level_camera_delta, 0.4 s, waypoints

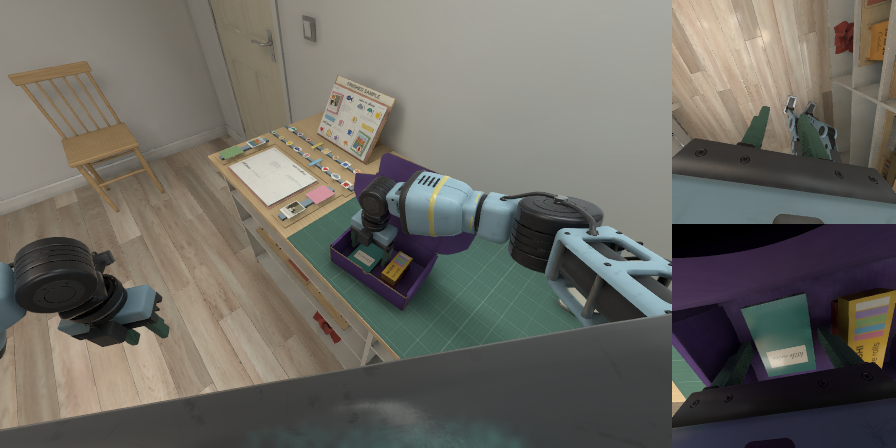R 94 607 446, -1 100 0, 76 1 -65, 90. L -342 493 177, 1 100 1, 97 -1 24, 40. Base. Camera 630, 0 74 67, 100 0 0

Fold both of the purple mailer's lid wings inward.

R508410490499495499500 L500500500 B500500500
